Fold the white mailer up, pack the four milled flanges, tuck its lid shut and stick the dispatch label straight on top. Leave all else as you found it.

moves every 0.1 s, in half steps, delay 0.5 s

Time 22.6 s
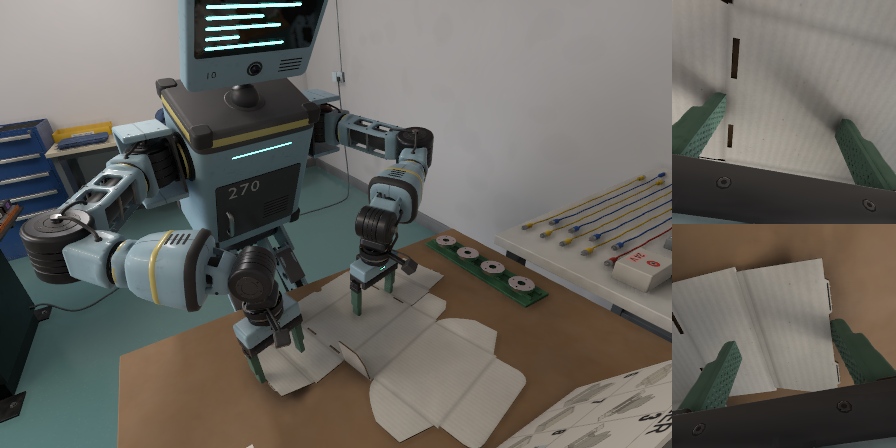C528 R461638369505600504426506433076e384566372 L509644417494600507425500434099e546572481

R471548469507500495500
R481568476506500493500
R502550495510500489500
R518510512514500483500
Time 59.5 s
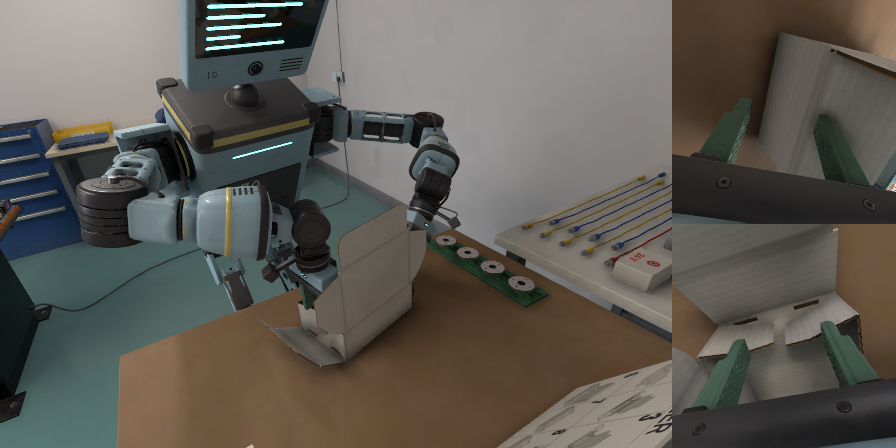C528 R480629390499600502436498577064e407555376 L526628428456576451445435448057e565571529

L510538493513486435500
L512540497516490438490e461504401
L511534500517494449500
L511522500514498463488
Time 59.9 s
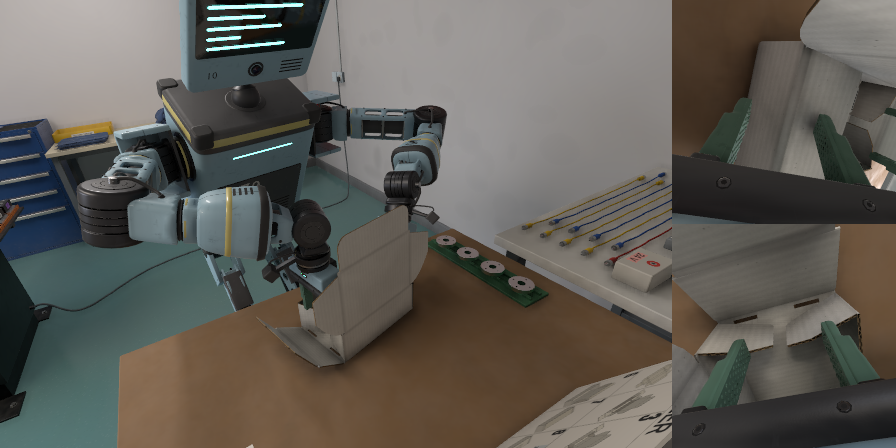C528 R480629390499600502436498577065e407555376 L520629421483581445438447442053e564565518

L510514502509500481500
L515514509506498493490
L516518511505496498490
L518522512507496497490
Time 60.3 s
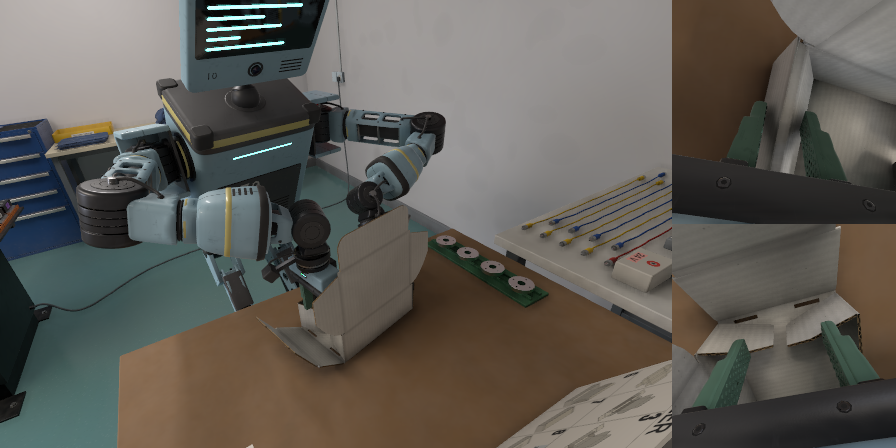C528 R480629390499600502436498577065e407555376 L521636419526583451428483433028e558567498

L519526513507496497490
L519530513507496497490
L519536513
L519542513
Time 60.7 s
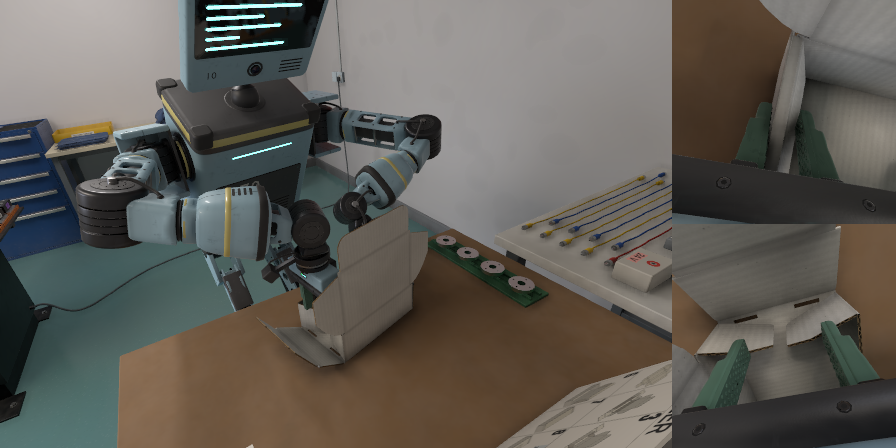C528 R480629390499600502436498577065e407555376 L521637419539580455426498433023e555567492

L519550513
L519560513
L519564513e492520492
L520562515513496499490
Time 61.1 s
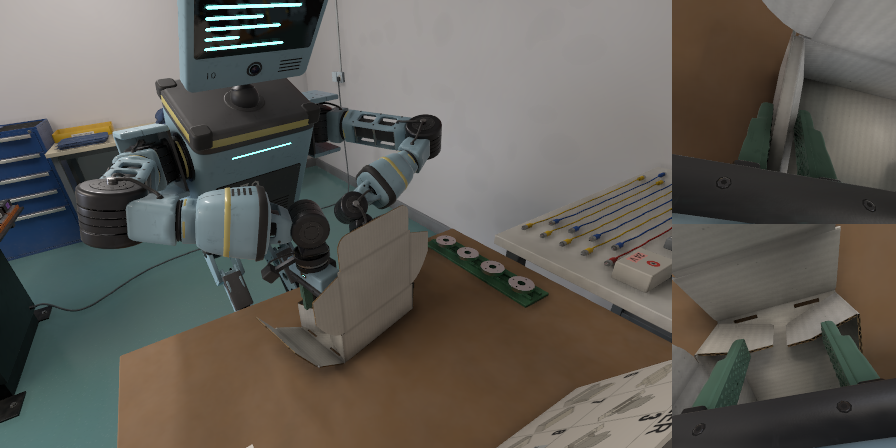C528 R480629390499600502436498577065e407555376 L521637419538580453426496433021e555567493

L520554515513496499490
L520554515513496499490
hold
hold
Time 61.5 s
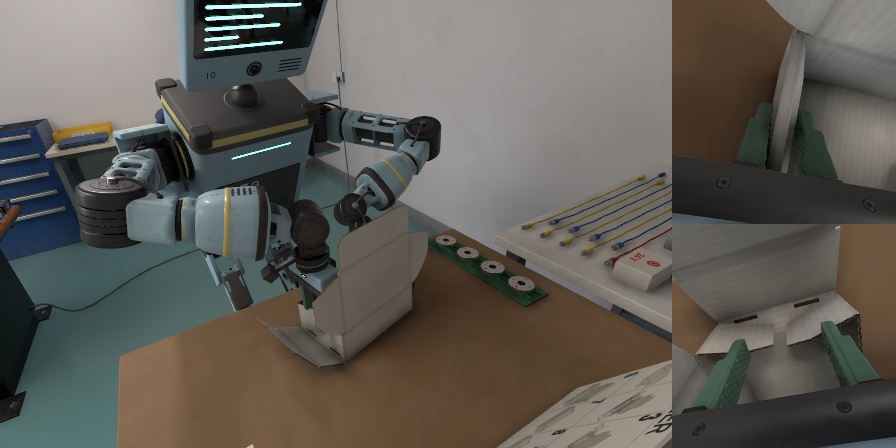C528 R480629390500600502436498577065e407555376 L521638419539579452426496433023e555569492

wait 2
L516538512
L513526510
L512514508
L512504508
L510500507509498496490
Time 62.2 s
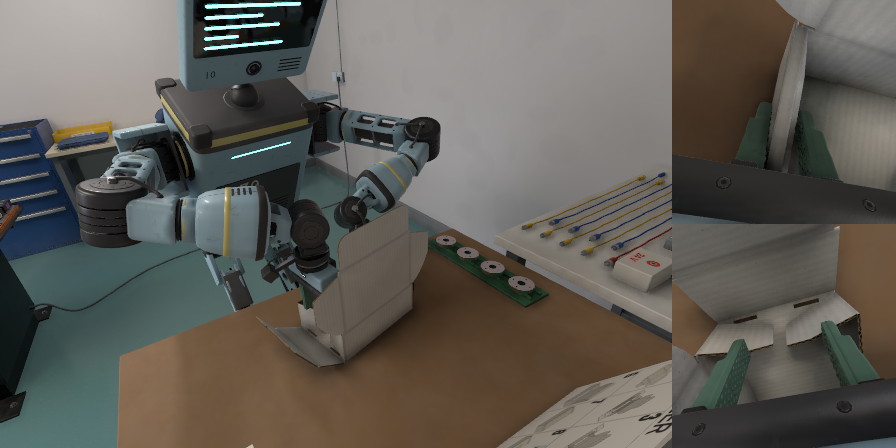C528 R480629390499600502437498577065e407555376 L521640418539579452426496433023e554569492

L509498505507498495491
L508498503504498498492
L507500501502498499494
L504502500502498499495
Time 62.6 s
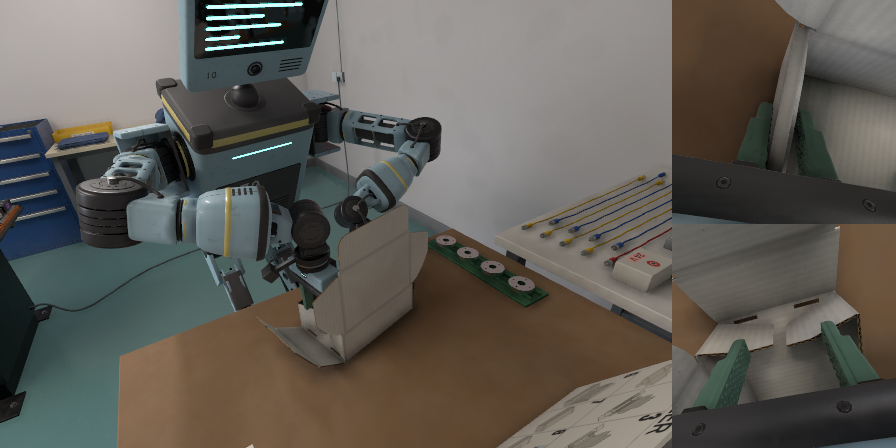C528 R480629390499600502436498577065e407555376 L521640419538580454426497433021e555569492

L504502500502498499495
L504502500502498499495
hold
hold
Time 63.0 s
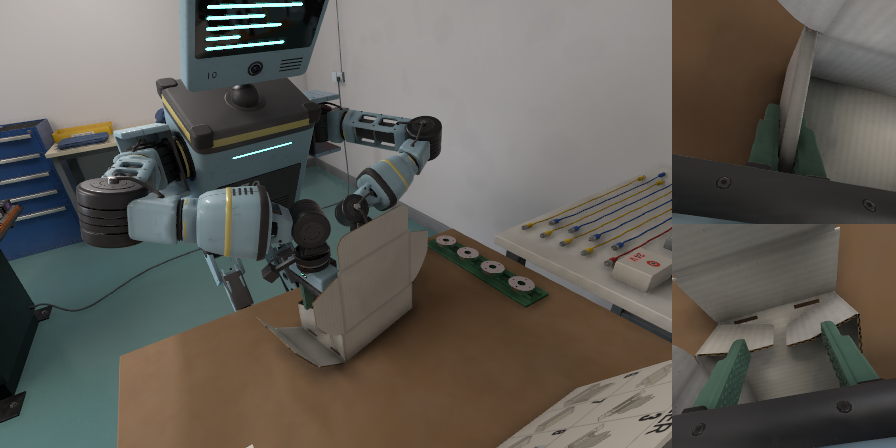C528 R480629390499600502436498577064e407555376 L522639420539581456426499432010e555568492

L504508498
L504514498
L504518498e494504492
L504526498502496499509
L504534498
L504542498
L504540498
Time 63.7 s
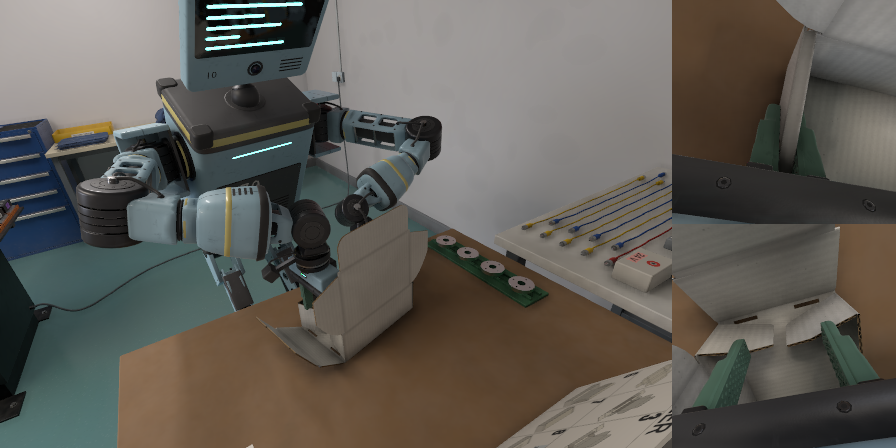C528 R480629390499600502436498577064e407555376 L522639420540581456426500433009e555568492

L505542498
L505542498
hold
hold
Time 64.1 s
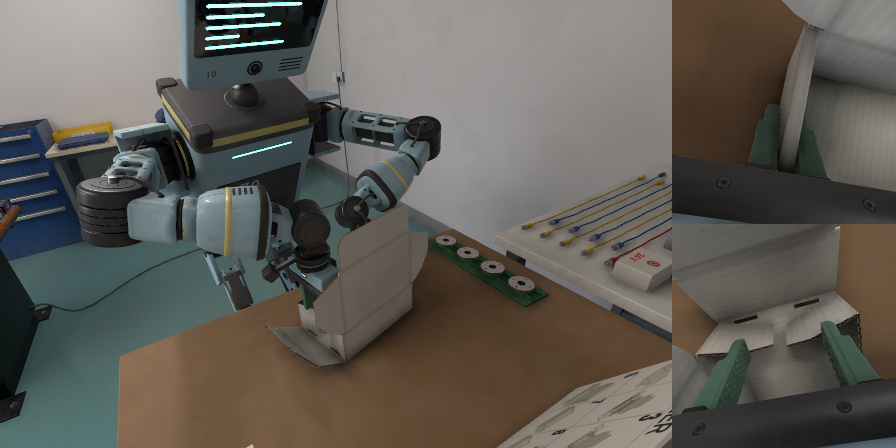C528 R480629390499600502436498577065e407555376 L522641420539581457427500432010e554568492

hold
R498524495501500502489
R496524491 L507536495494498492490
R493524490 L507528495
